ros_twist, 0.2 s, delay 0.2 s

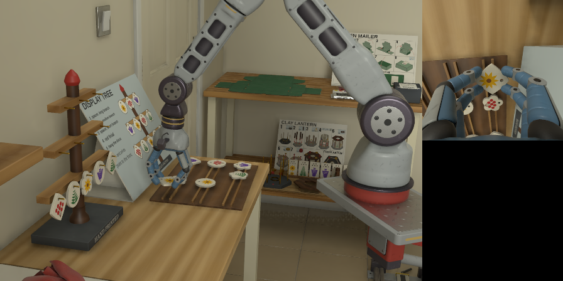R 764 -264 54, 8 -3 -100, 83 -55 8, 33, tips 19 -25 146, 18 23 146, -18 23 146, -18 -25 146. Base. Camera 1152 1109 614, -33 -89 -30, -94 34 2

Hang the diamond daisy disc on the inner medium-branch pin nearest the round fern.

twist: {linear: {x: 0.073, y: 0.075, z: 0.082}, angular: {x: -0.25, y: -0.68, z: 0.01}}
gripper: {position: 0.017}
thumb: {thumb_x: 0.000, thumb_y: 0.000, thumb_z: 0.000}
index: {index_x: 0.000, index_y: 0.000, index_z: 0.000}
middle: {middle_x: 0.000, middle_y: 0.000, middle_z: 0.000}
ring: {ring_x: 0.000, ring_y: 0.000, ring_z: 0.000}
cmd_vel: {linear: {x: 0.000, y: 0.000}, angular: {z: 0.00}}
